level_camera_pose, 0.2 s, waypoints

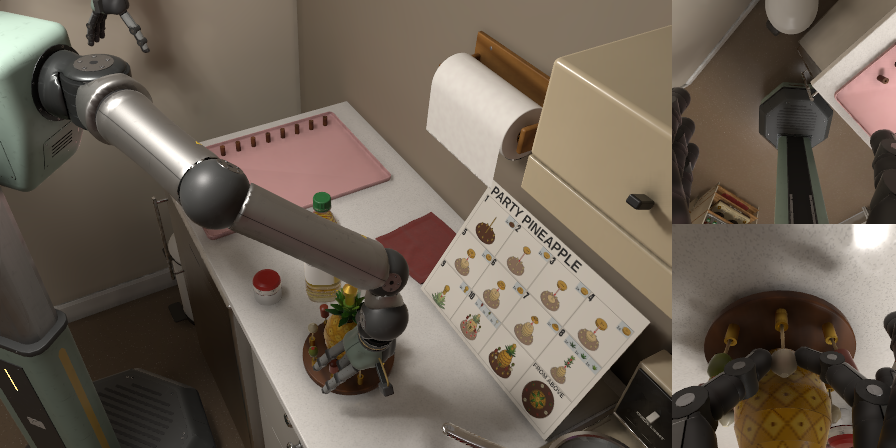R 51 1031 724, -12 95 28, -93 -1 -37, 15, tips 0 -18 144, 23 78 145, 0 15 146, -23 79 145. L -559 805 1563, 0 100 0, 93 0 -36, 126, tips 0 76 145, 23 -74 147, 0 -74 147, -23 -74 147. Base. Camera 1113, 0 68 73, 100 0 0
R513758431488595528407499463015t500500500i500500500m500500500r500500500 L360701641500600500593500464126t500500500i500500500m500500500r500500500 B500500500

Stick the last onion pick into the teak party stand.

R513760431488595528407499463001t500508497m500489495
